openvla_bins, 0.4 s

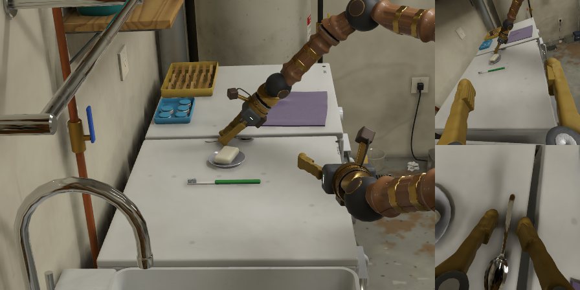R 22 -24 1978, -68 64 35, 7 -43 90, 28. L 216 31 1323, -10 -26 96, 99 -1 11, 100. Camera 849, -6 -90 -43

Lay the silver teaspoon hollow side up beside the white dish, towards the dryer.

130 112 120 129 129 129 173 128 128 128 128 128 128 255
